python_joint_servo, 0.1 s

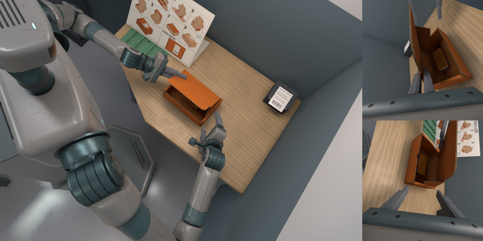R joints 11 45 -32 120 54 -53 -81, 527 -159 985, 43 61 -67, 67 28 68, 95. L joints 13 42 -57 128 -6 -48 -11, 513 83 995, 74 -47 -49, -63 -23 -74, 7. Torso joints 916. Base. Camera 180 -359 2099, 20 23 -95, 89 -45 8
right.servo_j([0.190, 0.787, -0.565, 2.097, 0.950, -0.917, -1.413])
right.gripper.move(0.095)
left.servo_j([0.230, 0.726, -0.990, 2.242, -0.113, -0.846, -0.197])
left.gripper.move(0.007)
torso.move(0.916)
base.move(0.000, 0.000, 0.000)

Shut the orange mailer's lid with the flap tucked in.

right.servo_j([0.458, 0.699, -0.612, 2.176, 0.909, -1.390, -1.106])
right.gripper.move(0.055)
left.servo_j([0.235, 0.723, -0.993, 2.239, -0.106, -0.846, -0.199])
left.gripper.move(0.000)
